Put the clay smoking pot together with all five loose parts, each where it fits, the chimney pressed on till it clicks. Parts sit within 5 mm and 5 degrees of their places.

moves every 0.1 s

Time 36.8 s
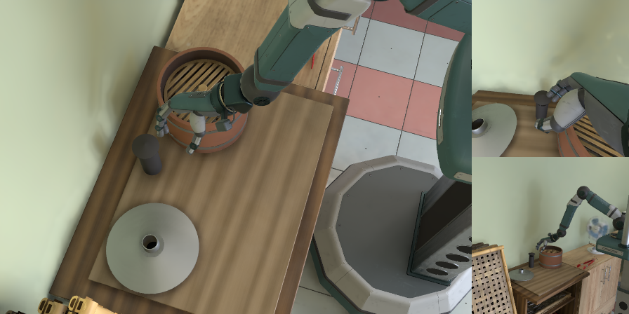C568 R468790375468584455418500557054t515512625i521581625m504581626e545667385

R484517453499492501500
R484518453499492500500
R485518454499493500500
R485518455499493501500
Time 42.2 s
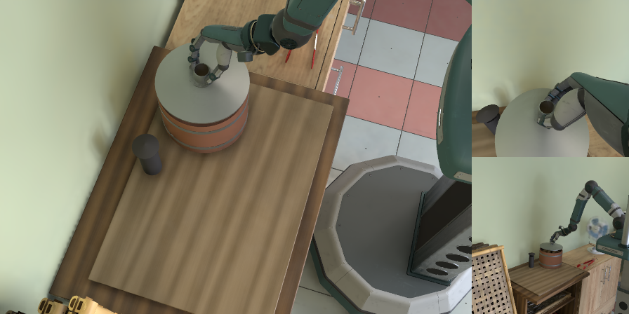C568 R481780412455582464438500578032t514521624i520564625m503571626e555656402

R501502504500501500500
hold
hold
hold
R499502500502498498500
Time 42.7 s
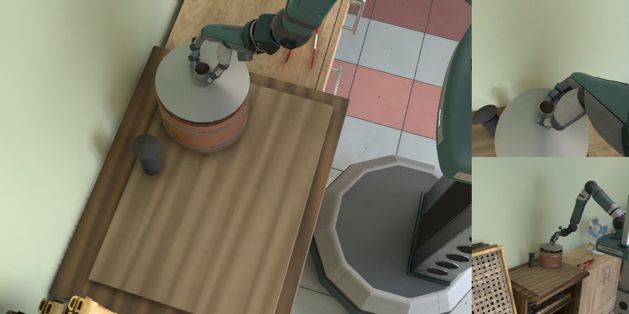C568 R481780413455582465438500579032t514521624i520564625m503571626e555657403

R498505499503497497500
R499508499
R500509500
R500509500
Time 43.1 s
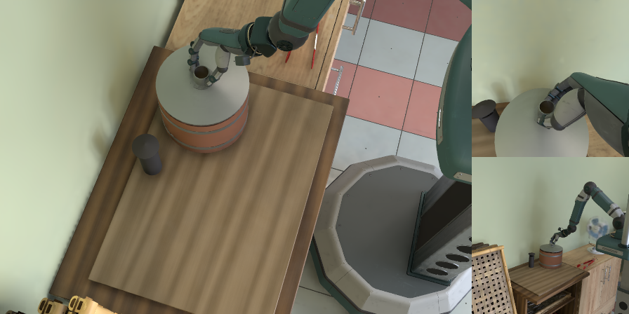C568 R481783413458584465436500577032t514521624i520564625m503571626e553659403

R500508500500500500500
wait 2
R501500500
hold
Rt501515497i500491497m501493498
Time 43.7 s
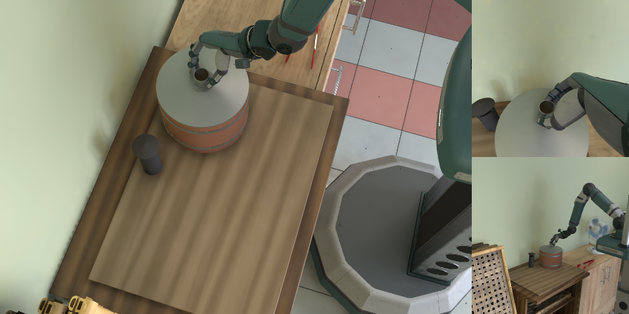C568 R481786413458584465436500577033t514520624i521565625m504571626e552661403

Rt500505499i500497499m500498499
Rt500499500i500501500m500501500
Rt500497500i500503500m500503500
Rt500495500i500505500m500506500
Rt501489500i500517500m500510500
Rt501493500i500515500
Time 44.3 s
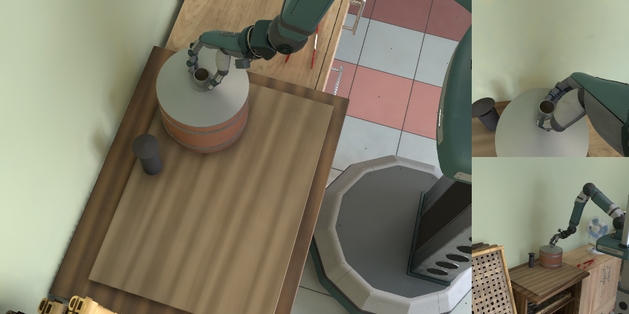C568 R481786413458584465436500577045t514515624i521572626m504577626e552661403

Rt501497500i500510500m500504500
Rt500501500i500502500
hold
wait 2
R499493497502497500500t500491500i500509500m501509500
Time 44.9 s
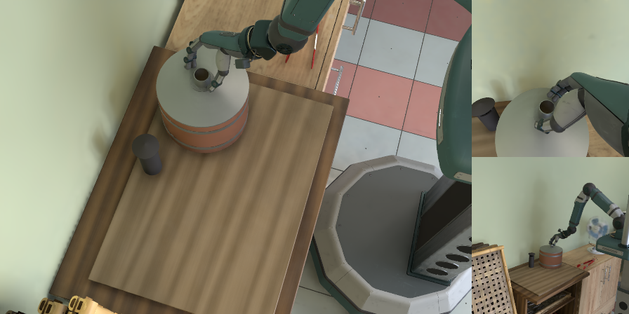C568 R481786413458584465436500577055t515512624i521582626m504581626e552661403

R498487494505494499500
R497487490508491499500t500493500
R496490486510488499500
R495493484511486498500
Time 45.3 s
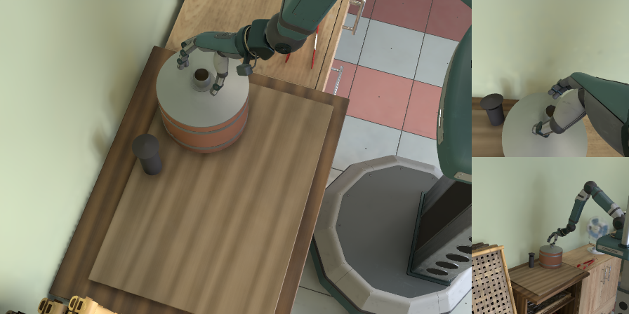C568 R480781409463588470427493568071t515504624i521590626m505590626e554657401

R494495483512486498500
R495497483512486499500
R495498483512486499500
R495499483512486499500
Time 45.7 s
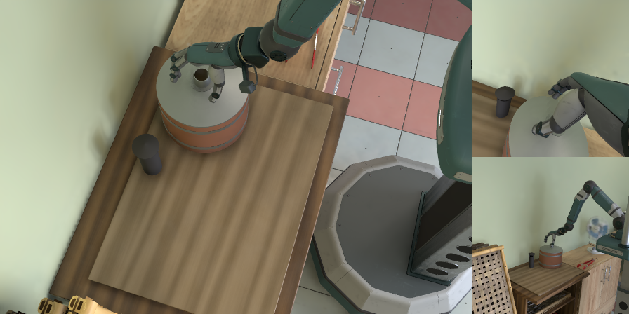C568 R478780402472594480413483546072t515503624i521590626m505590626e554656397

R495500482512486499500
R495501483512486499500
R496501483512486500500
R496501483512486500500
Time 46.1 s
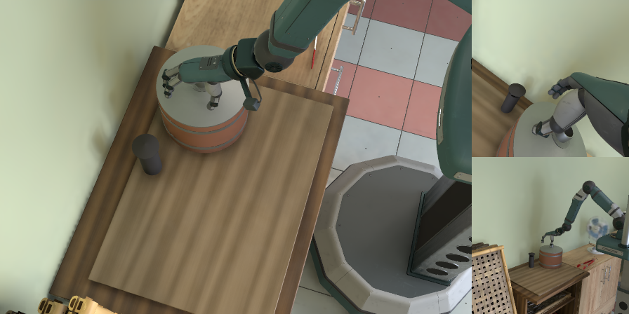C568 R476781396476597491406479526072t515503624i521590626m505590626e553656393

R496501482512486500500
R496502482512486500500
R496502482512486500500
R496502483512486501500
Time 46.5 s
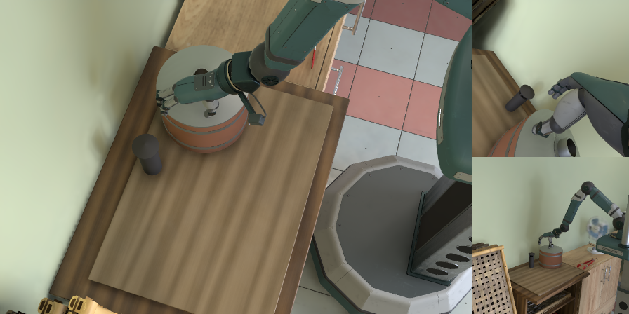C568 R474781388476597505403476498072t515503624i521590626m505590626e552657389

R496503483512486501500
R496503483512486501500
R496503483512486501500
R496504483512486501500
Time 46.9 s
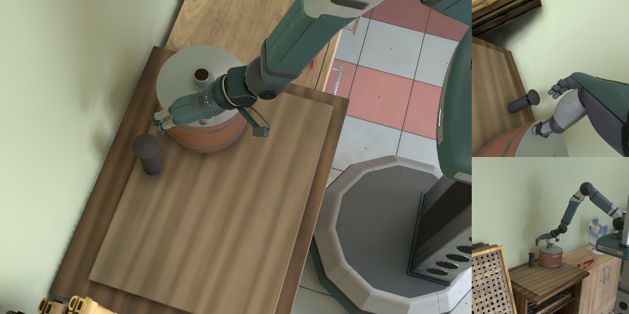C568 R472783382472594518406478473072t515503624i521590626m505590626e551659385

R496505484512487501500
R495505484512487502500
R495505484513486502500
R495506484513486502500
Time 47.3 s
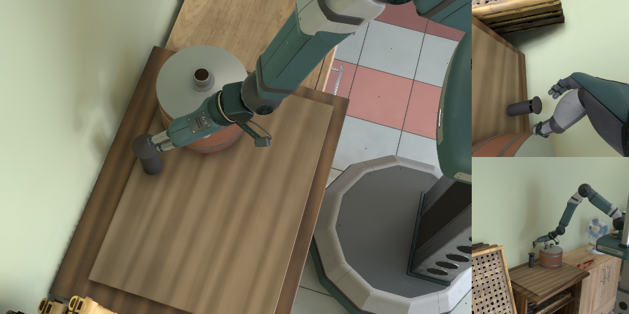C568 R469785376466589529415483451072t515503624i521590626m505590626e549661381

R495507485513487502500
R494508486512487503500
R493510487513487503500
R491513488513487503500
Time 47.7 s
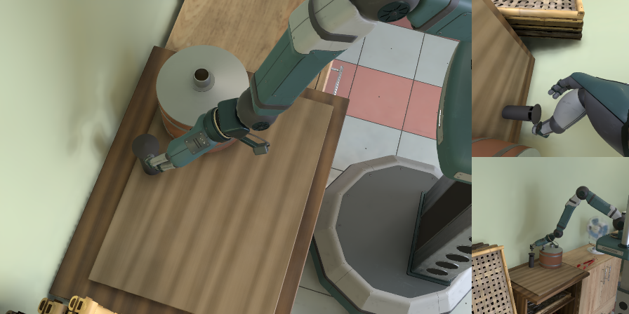C568 R466789370456581538427492432072t515503624i521590626m505590626e547666377

R489516491512489502500
R487518496510492502500
R487519501507494502500
R491514503504497501500
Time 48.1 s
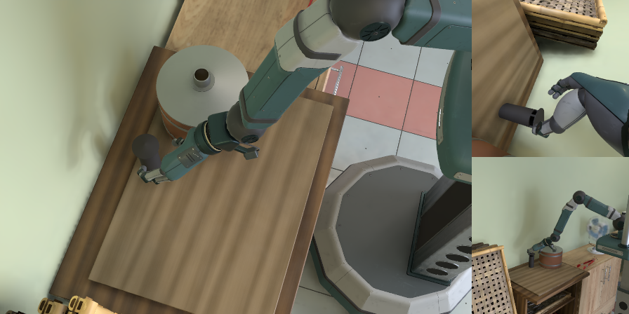C568 R460796370449574544435500424072t515503624i521590626m505590626e542674376

R495507503
R498503501
hold
hold
hold
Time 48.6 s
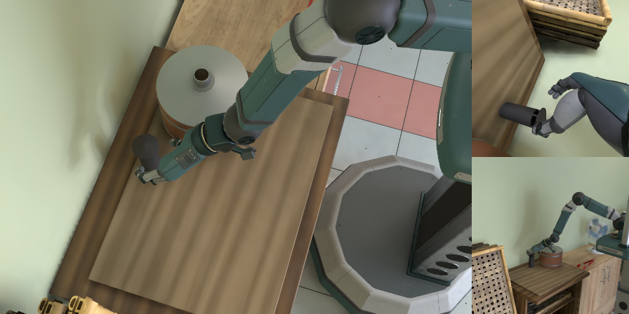C568 R459797370449574544435500424072t515503624i521590626m505590626e541676376

R495507506500501500500t500505500i500497500m500495500
R490515511500502500500
R485522514500503500500i500497500m500495500
R484524515500503500500t500504500i500497500m500495500
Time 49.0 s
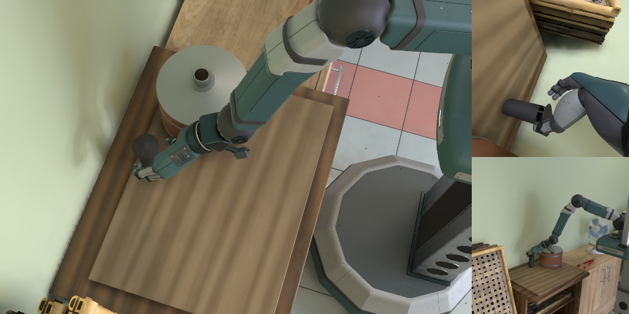C568 R456803374450574545433500426064t515508624i521588626m505586626e538683378

R487520513500503500500t500504500i500497500m500495500
R491514509t500504500i500497500m500495500
R495507504t500504500i500496500m500495500
R498502501t500504500i500496500m499495500
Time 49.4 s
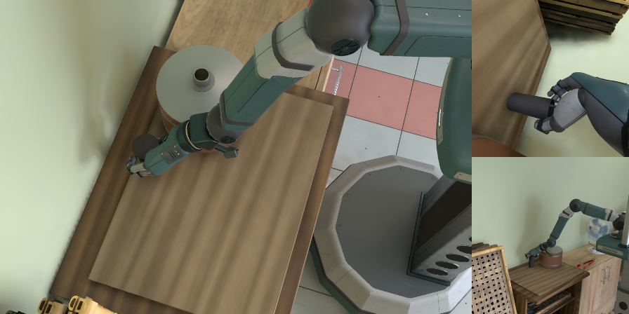C568 R451809378452574547431500428056t515511624i521584626m505580626e536690380

Rt500504500i500496500m499495500
Rt500504500i500496500m500494500
Rt500504500i500495500m500494500
Rt500504500i500495500m500494500
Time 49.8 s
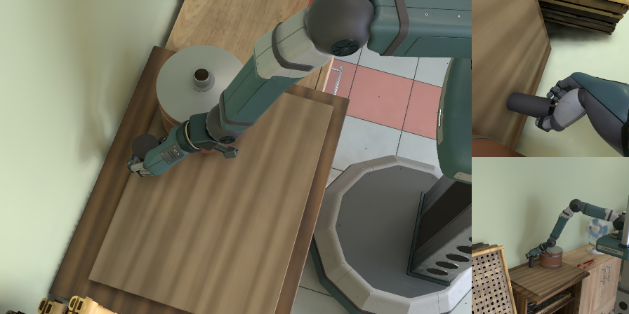C568 R451810378452574547431500428045t515516625i521579626m504573626e536690380

Rt500504500i500494500m500494500
Rt500499500i500494500m500499500
Ri500494500m500500499
Ri500493500
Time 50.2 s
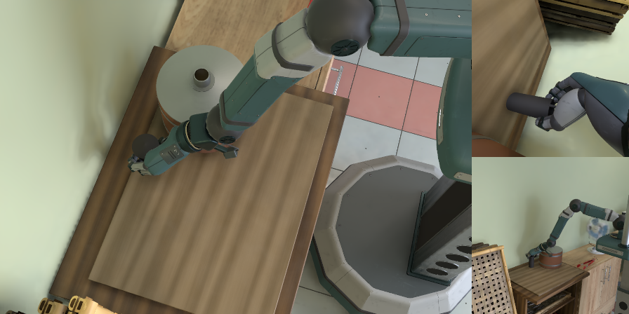C568 R451810378452574547431500428041t515516625i521572626m504571626e536690380

Rt500501500i500498500m500498500
Rt501511498i500494498m500496499
Rt501521496i500490497m500493498
Rt502527494i500485496m500492497
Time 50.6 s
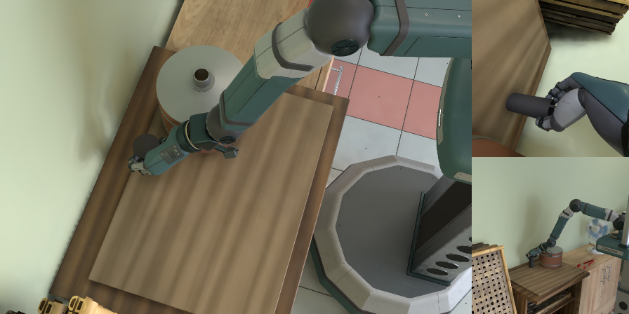C568 R451810378452574547431500428038t515517624i521570625m504569625e536690380

R500498500
R501489501i499484495m501491497
R501478501
R502464502
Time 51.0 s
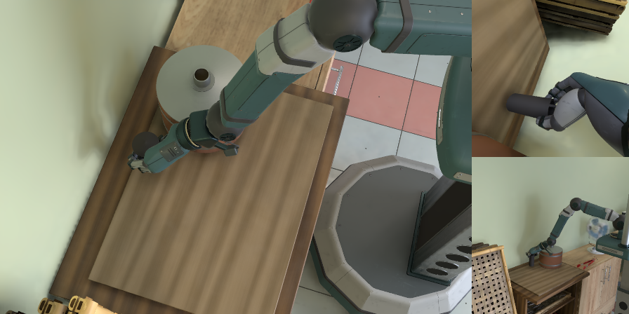C568 R451807378452574547431500428036t515518624i521570625m504569625e537686380

R503453503500501500500
R505448506
R507448509500502500500
R510449513500502500500
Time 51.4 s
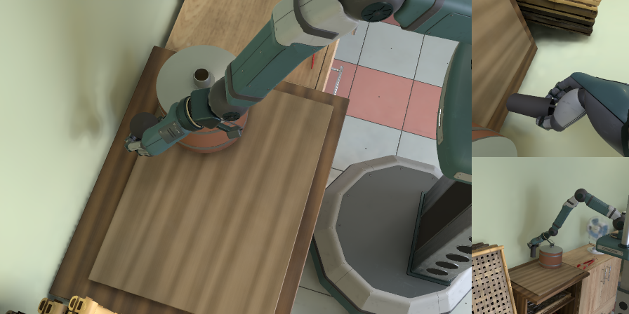C568 R453784380452574547430500429036t515518624i521569625m504568625e545668381

R514451517500503500500
R519455523500504500500
R524461528500505500500
R528469533500506500500
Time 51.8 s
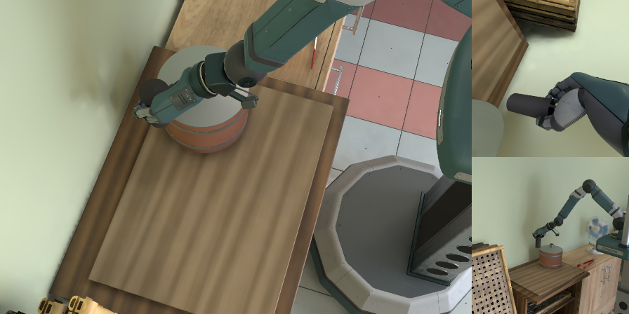C568 R462765389454574550426500432036t515518624i521569625m504568625e557652385

R531476537500507499500
R532482539500508499500
R532487539500508500500
R527496533500507500500
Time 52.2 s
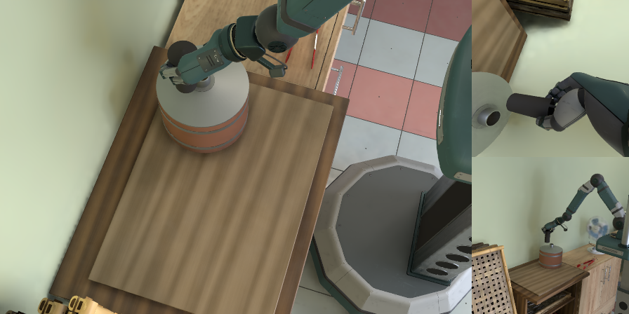C568 R476756404460574554420499441036t515518624i521569625m504568625e568642391

R519504525501505500500
R510507515
R504507507500501499500
R501504503500501499500
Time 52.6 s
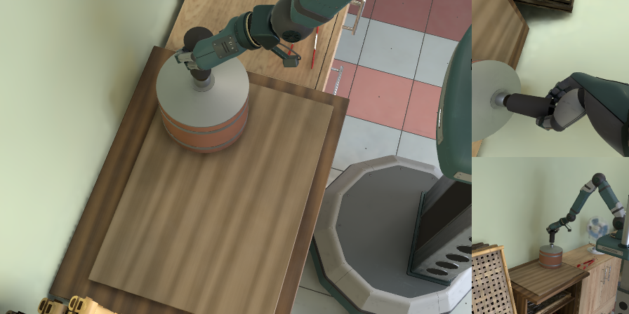C568 R481758410462574556417500444036t515518624i521569625m504568625e569642393

hold
hold
hold
R499504500499501499500
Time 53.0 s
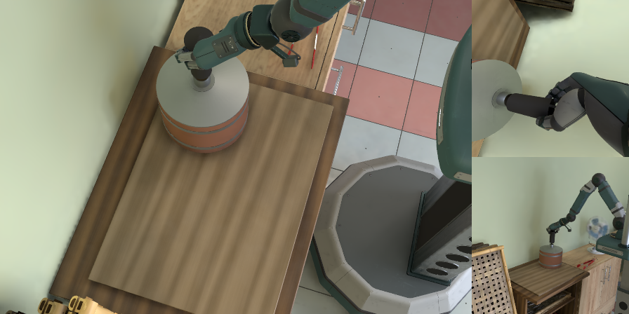C568 R481759411463574556417500445036t515518624i521569625m504568625e569642393

R499509500498501498500
R499511500
R499511500
R500511499
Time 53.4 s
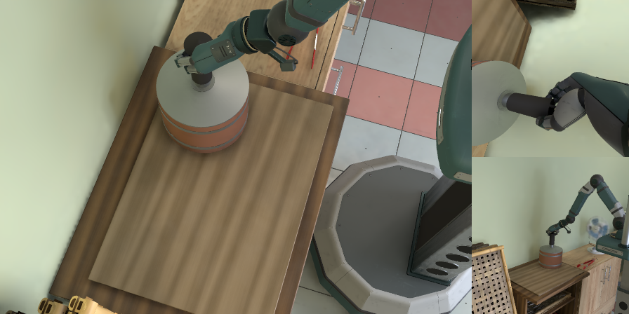C568 R481764411465576555416501446036t515518624i521569625m504568625e566644394

R500510500
R500506500
hold
hold
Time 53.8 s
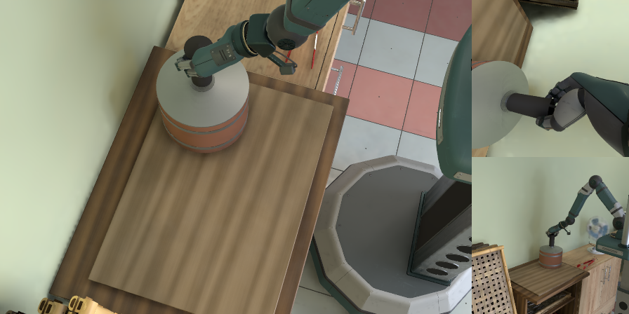C568 R481766411465576555416501446036t515518624i521569625m504568625e564646394

R501502500t503531492i500481495m500490497
R500505500t505546482i499471489m500485494
R500507500t506551477i499467486m501482493
R500507500t506552476i499465485m501481493
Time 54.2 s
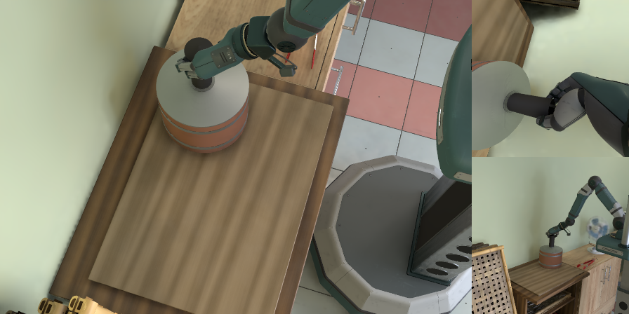C568 R481768411465576555416501445035t515519624i520569625m504568625e563647394

R500506500
R501508500t507552475m501480492
R500511500
R501513500
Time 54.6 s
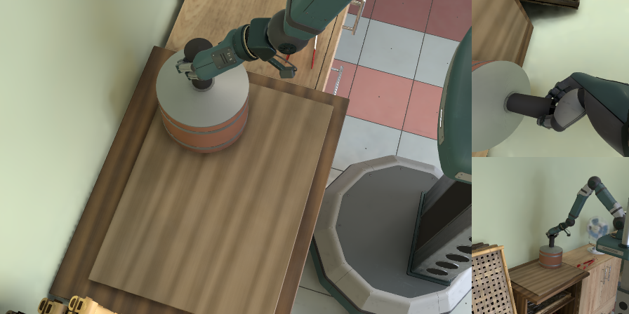C568 R481768411464575555416500446035t514519624i521569625m504568625e561648394

R500515500
R500517500
hold
R500515500
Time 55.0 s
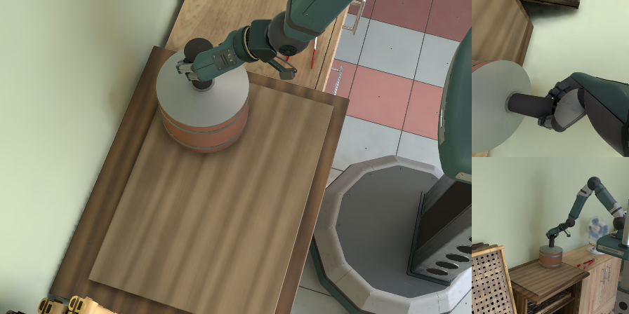C568 R481770411463575555416499446034t512519624i521569625m504568625e560649394

hold
hold
R500508500
R500503500
R500500500
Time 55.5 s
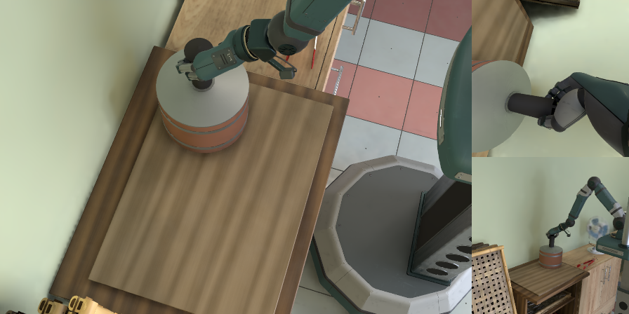C568 R481769411464575555416499446034t512519624i522569625m504568625e561648394

R501497499
R501496499500500499500
R500495500
Rt506552475
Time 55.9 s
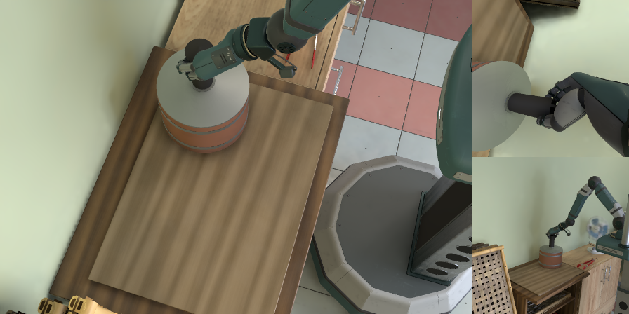C568 R481768411465576555416501446034t514519624i522569625m504567625e562647394

hold
hold
hold
R501501500t505541485i498473490m500485494
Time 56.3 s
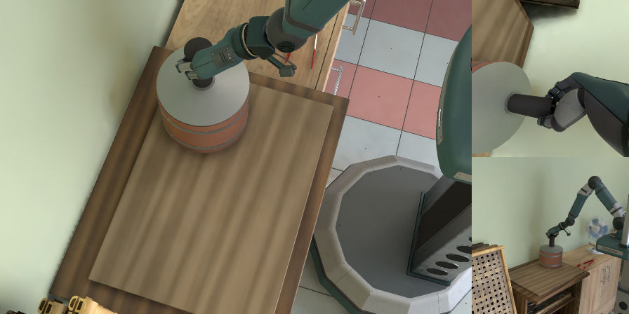C568 R481768411465576555416501446034t513519624i522569625m504568625e562647394

R501503500t501515498i499490498m500495499
Rt500499500i500501500m500501500
R500500500t500497500i499503500m500503500
Rt500496499i500505500m500505500
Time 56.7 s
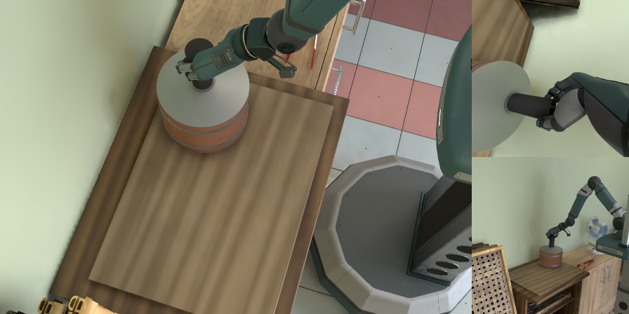C568 R481769411465576555416501446038t513516625i523570626m504569626e562648394

R501499500t501488499i499517500m500517500
R503494496500499500500t501483499i499520500m500521500
R506488491500498500500t501489500i499515499m500516499
R511478484500497500500t501496500i499506499
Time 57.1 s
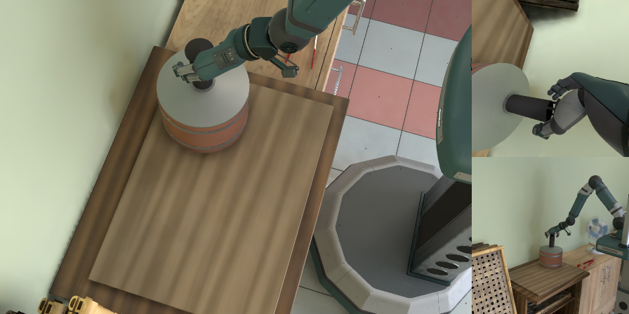C568 R481767409464576555417501445069t514503624i522588626m504587626e564645393

R515470479500496500500t501502501
R516468477500496500500
R515470478500496500500
R511477483500496500500
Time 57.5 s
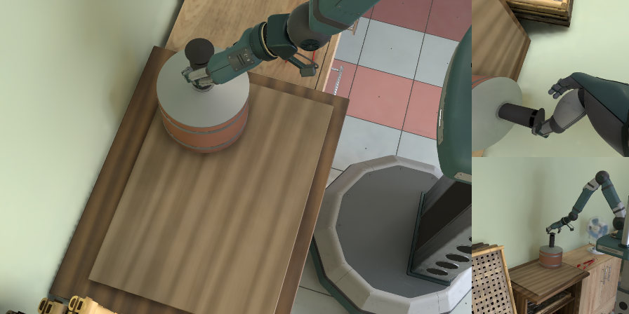C568 R488753399461576552420500439073t515503625i521591625m504591625e577636389

R507484489
R503492495
R501498498
hold
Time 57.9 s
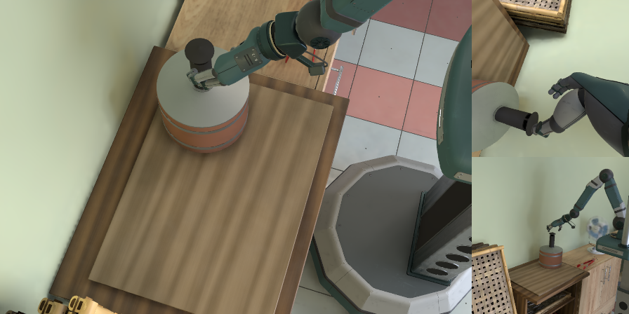C568 R490749396459576551422500438072t515503625i521591625m504591625e582634388

hold
hold
hold
hold
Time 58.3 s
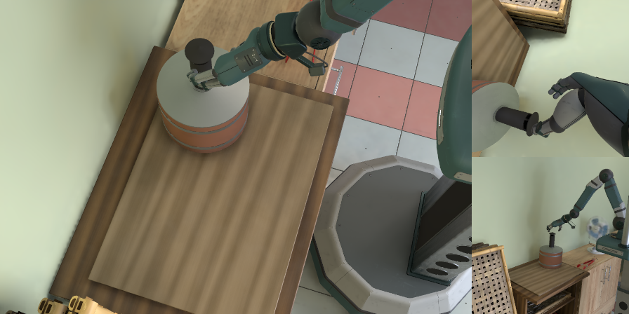C568 R490749396460576551422500438072t515503625i521591625m504591625e582634388

hold
hold
hold
hold
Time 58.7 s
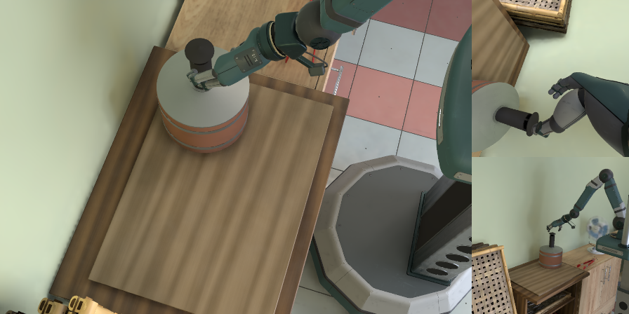C568 R490749396460576551422500438072t515503625i521591625m504591625e582634388

done
